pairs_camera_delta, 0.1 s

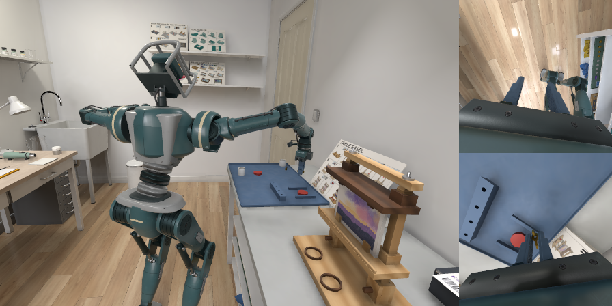R 379 99 1211, -3 96 28, 58 -21 79, 13. L -513 -67 1439, -3 96 27, 94 12 -32, 46. Base. Camera 514, 3 -96 -28

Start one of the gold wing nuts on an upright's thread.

R: position x=+11 y=-41 z=-30 rotation rx=+0.0 ry=-1.4 rz=-0.4 grip=-12 | L: position x=+0 y=+0 z=+0 | base forward=+0 left=+0 turn_left=+0.0
